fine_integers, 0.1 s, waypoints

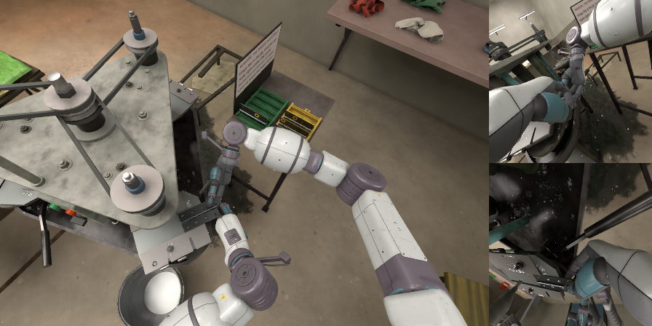R 687 -333 718, -29 96 3, 0 3 -100, 1, tips 21 47 153, 31 68 154, 6 69 154. L 584 -285 724, 18 -10 -98, -85 49 -21, 0, tips 45 -96 117, 40 -137 149, 7 -50 80. Base. Camera 512 -158 1461, 18 -44 -88, -85 -52 8
68690,-33333,71818,-15331,-2263,2281,79,2113,4741,15324,3074,6824,15425,638,6896,15404,58422,-28542,72352,-15115,26145,-2729,0,4469,-9598,11728,3996,-13657,14942,738,-4978,7971,0,0,0

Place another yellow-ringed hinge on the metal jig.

68691,-33334,71810,-15328,-2262,2280,1003,2113,4041,15324,3074,7524,15425,638,7497,15403,59075,-28848,71952,-15212,26174,-2728,0,4478,-9537,11757,3950,-13612,14959,736,-4980,7961,59,-31,-5
